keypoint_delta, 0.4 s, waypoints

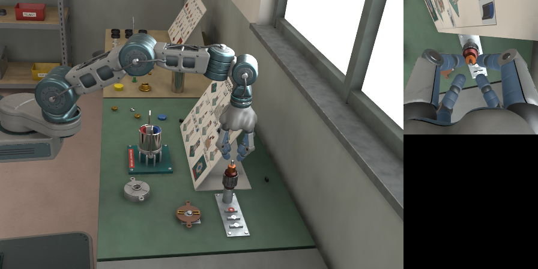R 156 728 1163, 0 100 0, 63 0 -78, 34, tips 0 -27 157, 27 0 157, 0 26 158, -27 0 158. Base. Camera 919, 4 50 86, 100 -8 0

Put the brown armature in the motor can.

R500551499497499503503499496t500500500i500500500m500500500r500500500 B500500500
